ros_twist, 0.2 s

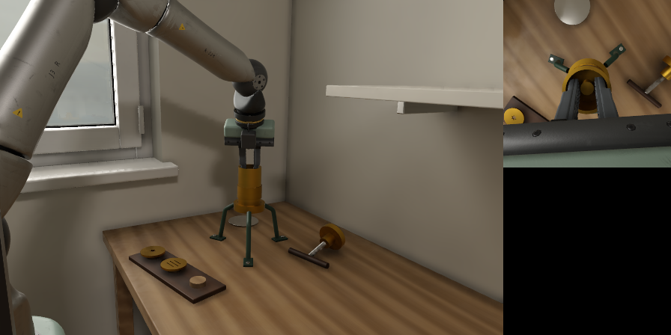R 306 -546 198, 25 -17 -95, -56 -83 0, 19. Base. Camera -499 -80 411, 84 -49 -22, -50 -86 2

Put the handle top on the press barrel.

twist: {linear: {x: -0.007, y: -0.002, z: 0.091}, angular: {x: -0.04, y: 0.02, z: 0.04}}
gripper: {position: 0.019}
cmd_vel: {linear: {x: 0.000, y: 0.000}, angular: {z: 0.00}}
